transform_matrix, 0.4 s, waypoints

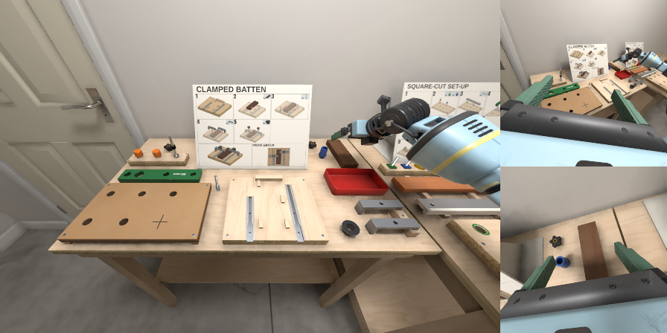R 759 -372 102, 70 5 -71, 1 -100 -6, 110. L 304 392 361, 82 -53 -23, -56 -82 -9, 110. Base. Head 0 40. Camera 215 0 421, 77 0 -64, 0 -100 0
right matrix: 0.711 0.009 0.703 0.759 -0.033 -0.998 0.047 -0.372 0.702 -0.056 -0.710 0.102; gripper: 0.110
left matrix: 0.144 -0.558 0.817 0.304 -0.202 -0.825 -0.528 0.392 0.969 -0.089 -0.231 0.361; gripper: 0.110
base: 0.000 0.000 0.000
head: 0.000 0.699

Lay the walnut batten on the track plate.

right matrix: 0.701 0.000 0.713 0.766 0.001 -1.000 0.000 -0.374 0.713 0.001 -0.701 0.102
left matrix: 0.144 -0.558 0.817 0.304 -0.202 -0.825 -0.528 0.392 0.969 -0.089 -0.232 0.361
head: -0.001 0.698
